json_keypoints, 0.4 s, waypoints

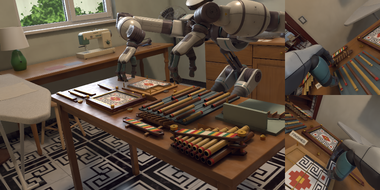R 780 -8 879, 1 0 -100, 98 22 1, 46, tips 21 25 153, 30 91 155, 5 91 154. L 816 506 977, 0 0 -100, -100 -1 0, 58, tips 22 -19 153, 30 -97 155, 6 -97 155. Base. Camera 1543 1336 1265, -50 -81 -31, -82 56 -10
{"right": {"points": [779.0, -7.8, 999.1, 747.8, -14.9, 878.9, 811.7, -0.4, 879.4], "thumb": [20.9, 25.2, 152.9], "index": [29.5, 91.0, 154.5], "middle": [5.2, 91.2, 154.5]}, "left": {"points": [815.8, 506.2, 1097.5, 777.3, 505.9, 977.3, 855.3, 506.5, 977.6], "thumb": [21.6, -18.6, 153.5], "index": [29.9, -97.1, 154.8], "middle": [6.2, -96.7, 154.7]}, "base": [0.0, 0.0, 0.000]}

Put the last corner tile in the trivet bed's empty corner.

{"right": {"points": [745.3, 102.0, 994.2, 720.9, 98.2, 874.0, 771.1, 106.1, 874.4], "thumb": [20.5, 35.3, 151.0], "index": [29.2, 84.0, 153.4], "middle": [5.5, 87.9, 153.7]}, "left": {"points": [816.0, 506.8, 1097.1, 777.7, 506.4, 976.9, 855.4, 506.9, 977.3], "thumb": [21.5, -18.9, 153.4], "index": [30.0, -96.9, 154.8], "middle": [6.2, -96.6, 154.8]}}
